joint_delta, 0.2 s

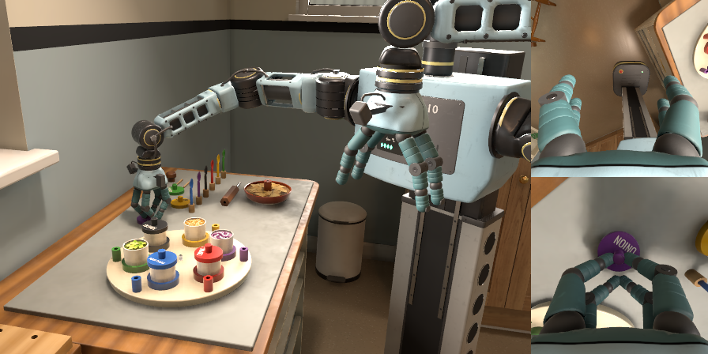R joints 85 88 -105 79 -86 69 -18, 386 -587 39, 0 0 -100, -99 -15 0, 9, tips 18 -13 130, 19 12 131, -19 5 130, -19 -5 130. L joints 142 37 -119 106 -50 87 -33, 411 139 335, 0 0 -100, 0 -100 0, 112, tips 19 66 131, 19 -66 131, -19 -66 131, -19 66 131. Torso joints 667. Base. Camera 964 482 561, -64 -69 -33, -74 67 2

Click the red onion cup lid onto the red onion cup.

R503503503503498506499491t500520491i500470482m500474482r500526482 B500500500
